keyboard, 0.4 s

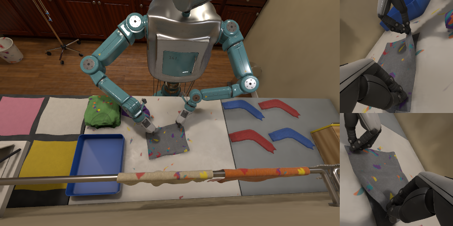R -43 856 303, 0 100 0, 74 0 -67, 0, tips 16 44 124, 22 49 125, 8 49 125. L 133 886 370, -3 100 -5, 50 6 86, 0, tips 13 -46 123, 22 -46 124, 3 -46 125. Base. Camera 905, 8 89 45, 100 -9 0

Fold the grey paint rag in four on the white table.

L> d4 r24 s8
